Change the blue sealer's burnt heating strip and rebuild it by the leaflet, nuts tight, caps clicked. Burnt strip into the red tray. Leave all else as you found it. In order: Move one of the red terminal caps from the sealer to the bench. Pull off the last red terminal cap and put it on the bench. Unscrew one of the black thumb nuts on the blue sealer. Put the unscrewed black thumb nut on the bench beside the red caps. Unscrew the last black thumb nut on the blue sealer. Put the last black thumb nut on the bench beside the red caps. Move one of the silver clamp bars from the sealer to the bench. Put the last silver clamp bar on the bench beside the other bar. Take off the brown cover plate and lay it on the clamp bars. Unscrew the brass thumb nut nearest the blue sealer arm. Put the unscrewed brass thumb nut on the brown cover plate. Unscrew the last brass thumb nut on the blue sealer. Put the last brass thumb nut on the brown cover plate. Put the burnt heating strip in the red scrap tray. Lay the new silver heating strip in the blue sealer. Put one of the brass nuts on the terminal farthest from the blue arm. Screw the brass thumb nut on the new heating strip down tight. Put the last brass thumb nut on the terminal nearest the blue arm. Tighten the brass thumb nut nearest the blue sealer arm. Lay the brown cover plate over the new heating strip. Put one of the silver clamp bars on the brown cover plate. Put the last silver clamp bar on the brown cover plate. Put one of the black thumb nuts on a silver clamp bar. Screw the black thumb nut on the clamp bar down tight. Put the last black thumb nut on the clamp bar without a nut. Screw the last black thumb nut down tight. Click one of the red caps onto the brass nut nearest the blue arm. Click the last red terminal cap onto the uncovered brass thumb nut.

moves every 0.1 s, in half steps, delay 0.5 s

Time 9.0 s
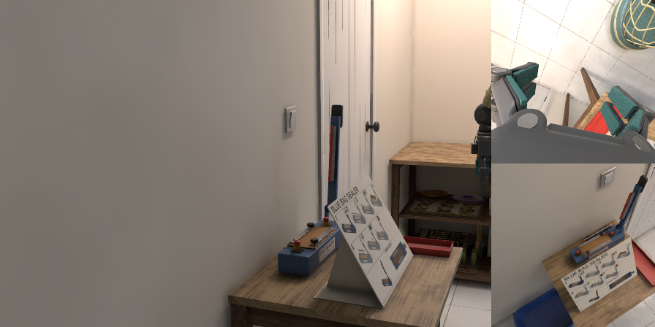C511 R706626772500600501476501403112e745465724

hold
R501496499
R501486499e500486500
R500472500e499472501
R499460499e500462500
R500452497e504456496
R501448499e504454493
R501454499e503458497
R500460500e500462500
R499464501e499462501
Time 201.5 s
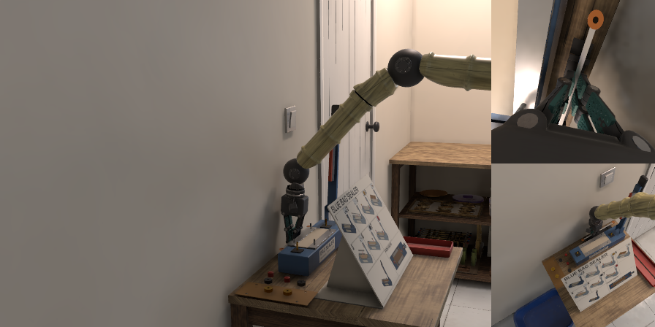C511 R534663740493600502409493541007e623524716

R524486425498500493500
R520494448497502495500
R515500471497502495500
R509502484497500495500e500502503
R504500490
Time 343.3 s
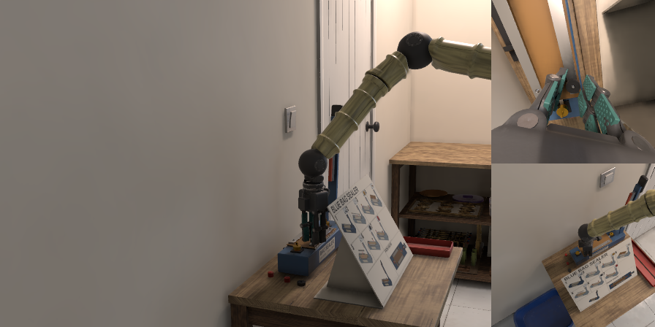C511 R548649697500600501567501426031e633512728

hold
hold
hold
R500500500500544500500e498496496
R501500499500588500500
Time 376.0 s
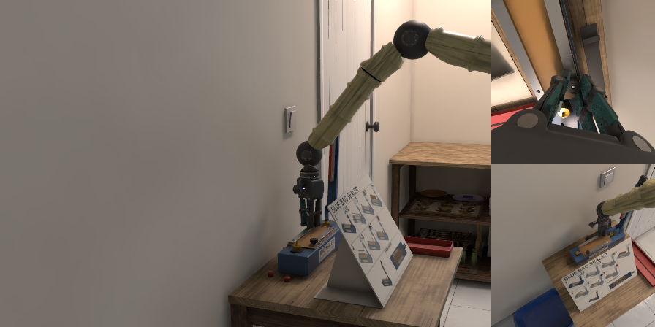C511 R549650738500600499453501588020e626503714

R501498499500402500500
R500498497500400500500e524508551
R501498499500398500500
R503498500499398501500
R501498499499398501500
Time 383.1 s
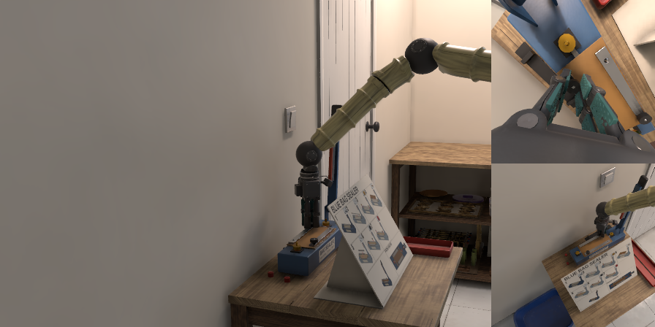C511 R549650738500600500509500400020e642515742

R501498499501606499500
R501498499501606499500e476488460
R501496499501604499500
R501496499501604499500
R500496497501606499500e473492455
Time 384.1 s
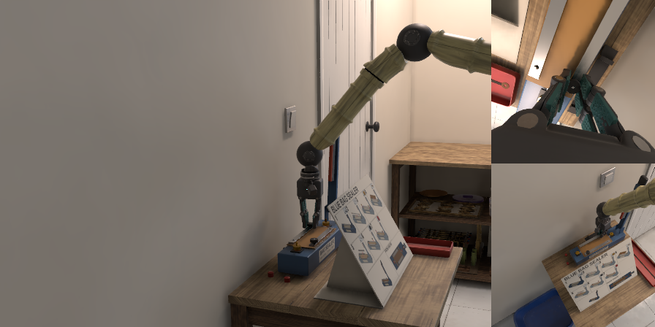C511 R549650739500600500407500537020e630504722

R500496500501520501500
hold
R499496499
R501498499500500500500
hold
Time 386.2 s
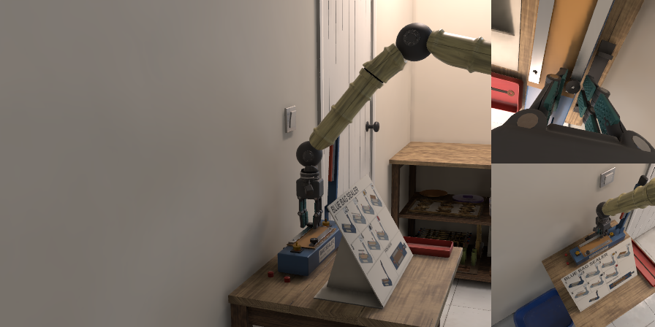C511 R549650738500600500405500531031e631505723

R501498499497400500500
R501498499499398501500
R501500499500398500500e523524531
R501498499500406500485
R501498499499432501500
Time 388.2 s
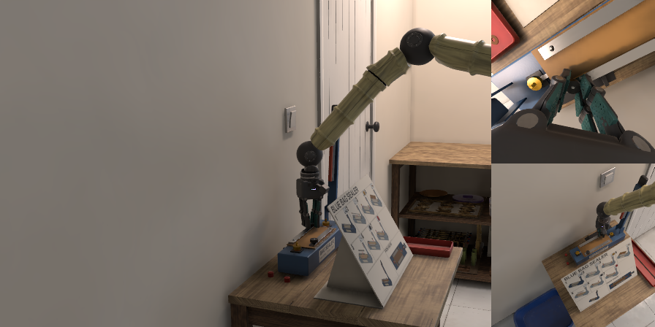C511 R549650739499600499403499477020e635507730

R501496499501556499500
R500496497501508499500
R501496499500464500500
R501496499500432500500e518506537
R503498500500418500500
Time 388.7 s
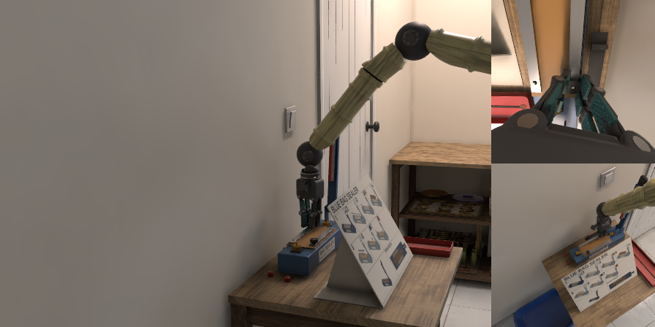C511 R549650738499600500430500572020e628504718

R500498500500416500500
R501500499500418500500
R501498499500418500500e521514540
R501498499500418500500
R501498499499422501484
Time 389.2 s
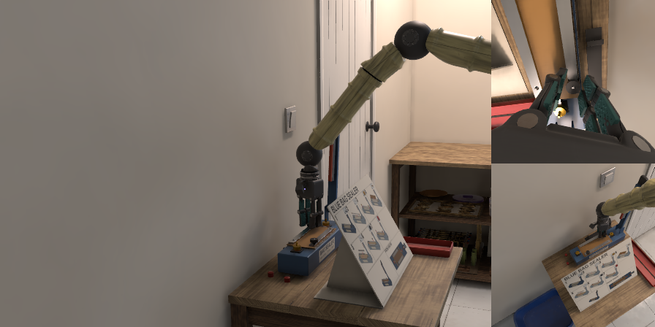C511 R549650738500600500429500570032e628504718

R501498499499442501500
R501498499500466500500
R501498499500486500500
hold
hold
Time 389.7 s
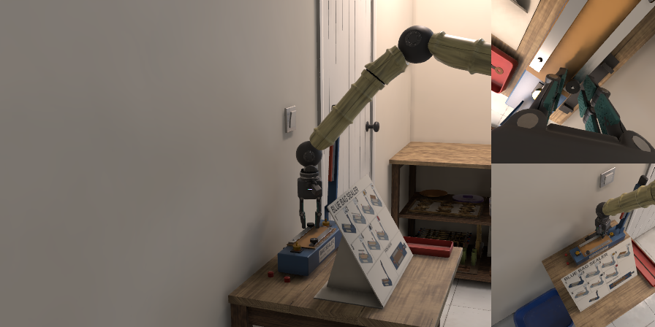C511 R549650738500600500400500497032e633507728

hold
hold
hold
hold
R500496497
hold
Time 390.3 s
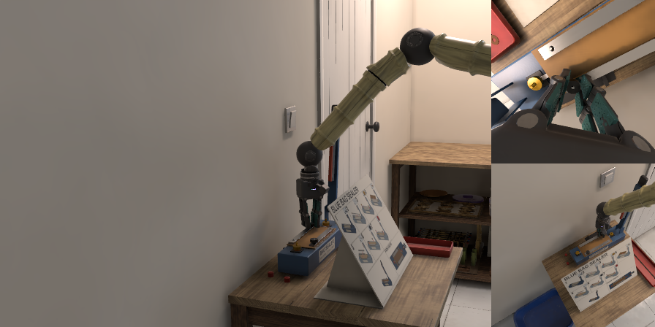C511 R549650738500600500405500468021e635508731

hold
R500496497500544500500e494492486
R500496497500584500500
R500496497501586499500
R500496497501574499500e483490468
R500496497501568499500
R500496497500568500500
R500496497500570500500
R500496497501566499500e487492470
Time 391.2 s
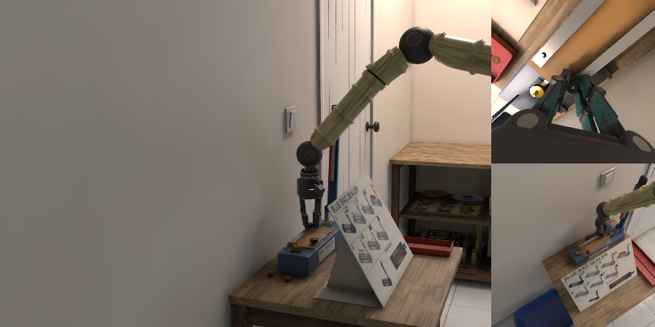C511 R549650738500600499400500500021e633506728

R500496497501548499500
R500496497501532501500
R501498499500488500500
hold
hold
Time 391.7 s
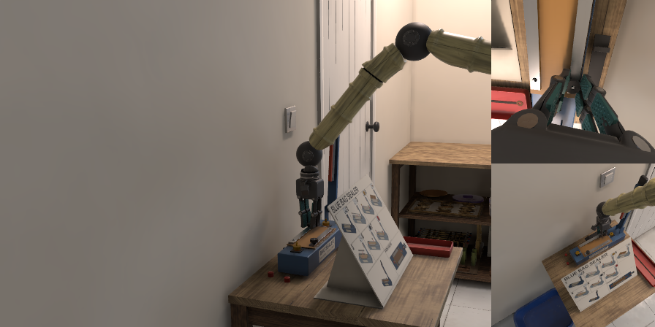C511 R549650738500600499422500563021e629504719

hold
hold
R501498499500498500511
hold
R501498499
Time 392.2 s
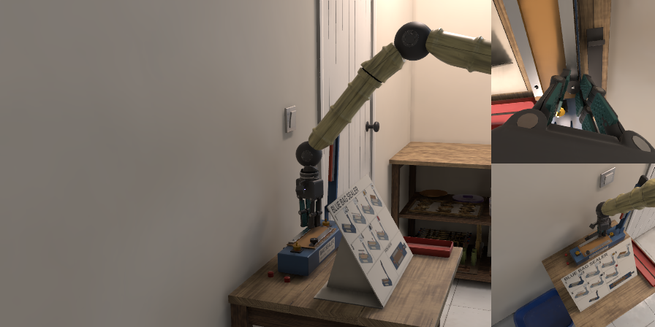C511 R549650738501600500432501574021e627504717

hold
hold
hold
hold
hold
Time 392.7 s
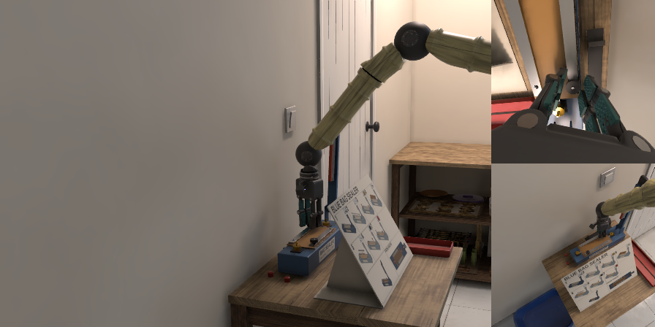C511 R549650738501600500432501573032e627504717

R503498500
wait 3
R501486499
R500474497
R493468481501496499500
R483468461504494498500
R472468435504496498500
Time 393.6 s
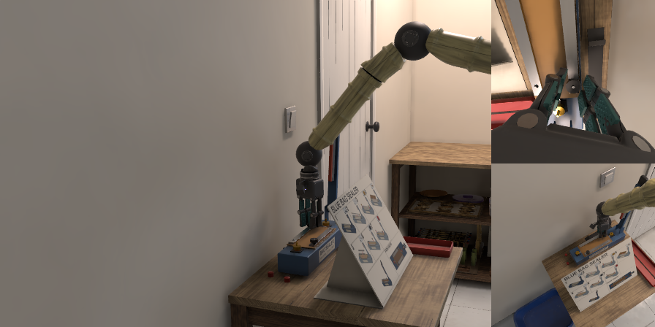C511 R549650739501600500432501573032e628504717

R465470413501498499503e480484447
R461478399e477494445
R463492397501500499500e473502434
R461502396501498499500e468510424
R462508395501496499500e470514425
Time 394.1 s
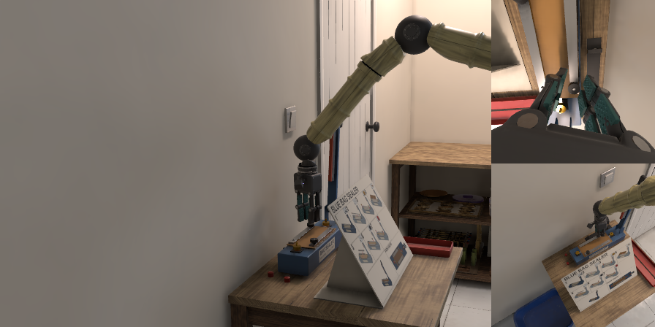C511 R546644733501600501430500571032e627499713

R465512394503494497500e471522427
R462512395504494498500e474526426
R464518396504494498500
R466528400505492497500
R471546413507488495500
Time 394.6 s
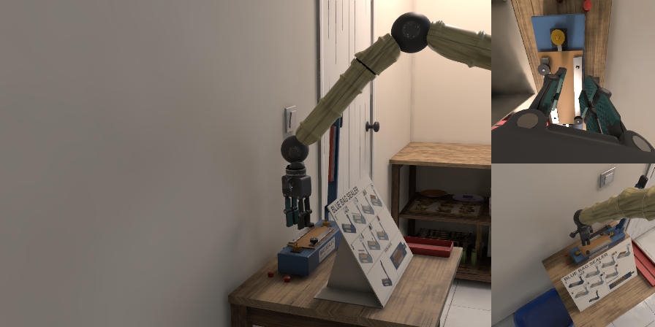C511 R536641705503600502429500570035e620498695

R480560426507488495500
R494566455504490498500
R503562481503494500500
R505546497
R506528500500498500500
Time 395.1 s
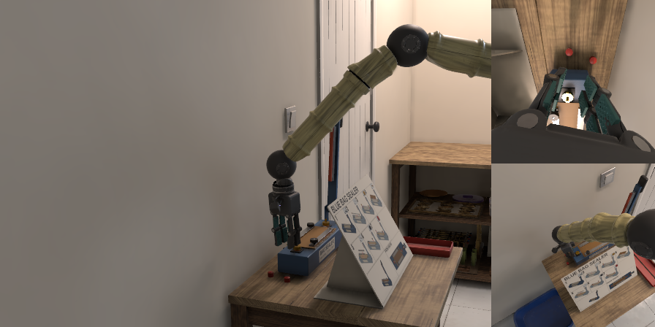C511 R526647677506600507424500565035e612507673

hold
R501502499
hold
hold
hold
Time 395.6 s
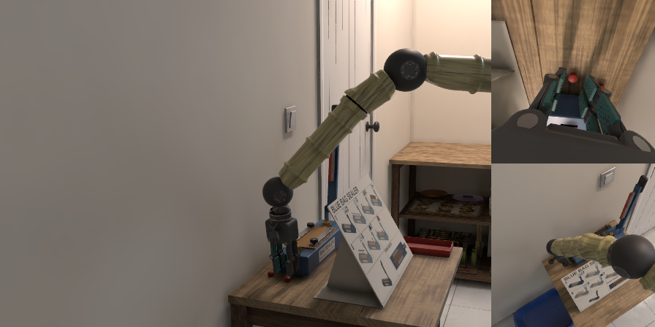C511 R525663669508599511420500560035e608522662

hold
R501508501
R501520501
R501526499
R499520499
R500510500
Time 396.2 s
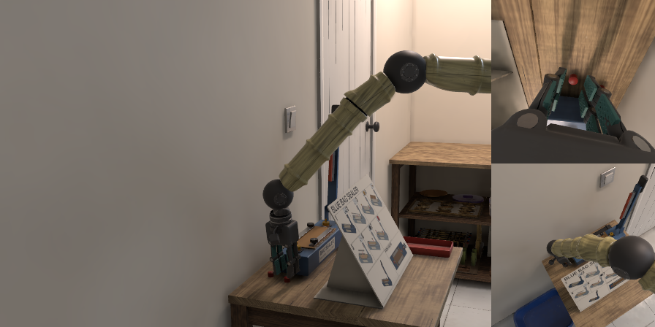C511 R525664668508599511420500559035e608524662

hold
hold
R501498499500500500474
hold
hold
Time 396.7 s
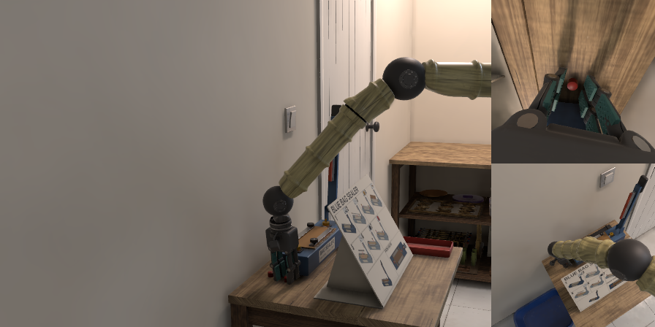C511 R525669669508599511420500559035e608528662

hold
hold
hold
R500484500e500488506
R500466500500498500500e502472507
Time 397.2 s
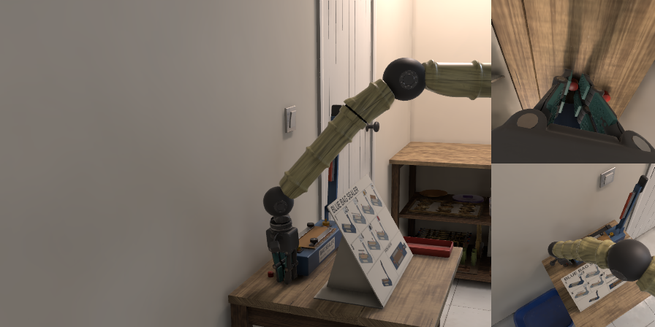C511 R525669669508599511420500559014e608529662

R501440501500494500500e506448511
R506422508500490500500
R511410523500492500500
R520412544501496499500
R532430569
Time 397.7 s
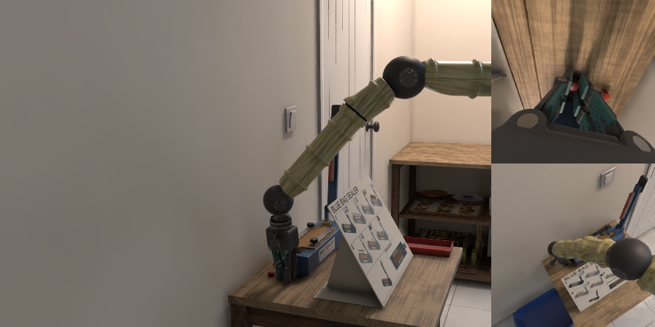C511 R525667669508599511419500559014e608527662

R542452588e525440565
R548470599e526454574
R551480602499498499500e525460568
R553488600e524470567
R551492599501498499500e525478568
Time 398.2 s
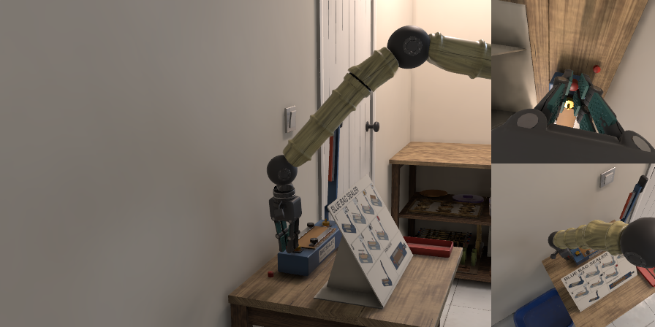C511 R528646676506599512416499554014e611508667

R551498602501498499500
R551502602500498500500
R550506600500496500500
R549506602501494499500
R545506594501492499500e528500565
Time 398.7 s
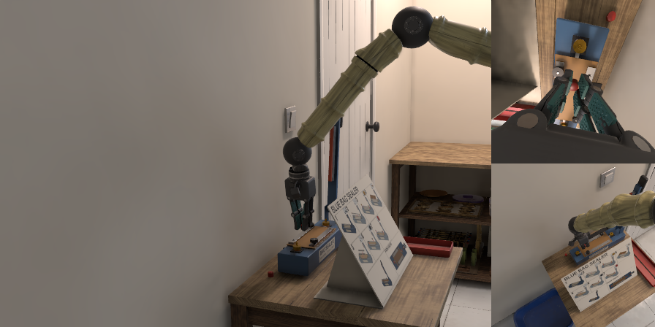C511 R542639704507599511415500553014e618494686

R540506584500492500500e529502563
R534506567500492500500e523504547
R524504548503492500500e517502532
R513500528e510502519
R509498516500498500500e506500511
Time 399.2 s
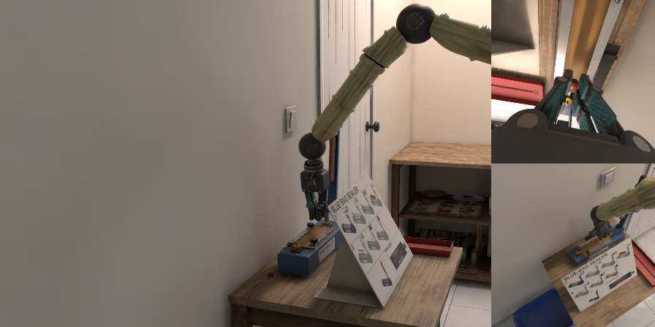C511 R555640732507599512413500549013e626491705

R507498507500498500500e503500505
R503498500
hold
hold
hold
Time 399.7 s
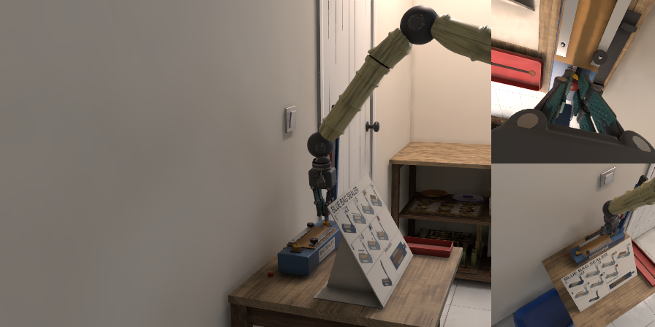C511 R562642747506599512410500544013e632492717

hold
hold
hold
hold
hold
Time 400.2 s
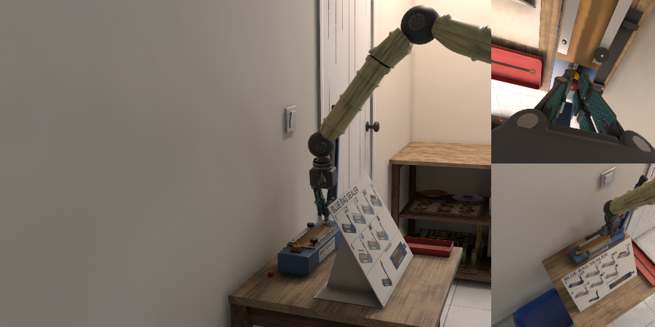C511 R562642747506599513410500543013e632492718

R501498499
R500498497
hold
hold
hold
hold
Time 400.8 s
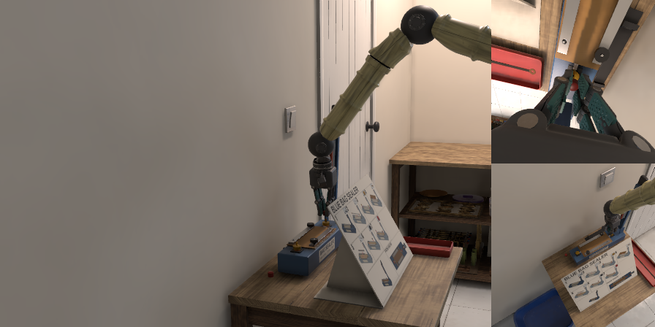C511 R562642747506599512410500543013e632492718

R501502499
R501506499
R503510500
R503510500
R501508499
R500508497
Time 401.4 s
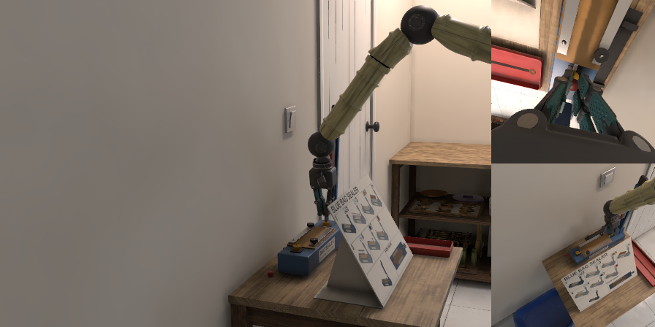C511 R562642747506599512410500543013e632492717

R500508497
R501508499
R501510499
R501510499
R501508499
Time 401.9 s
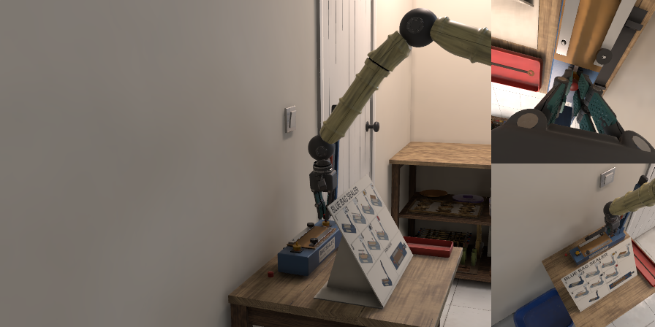C511 R562645747506599512410500543013e631494717

R499508499
R499510499
hold
hold
R500502500
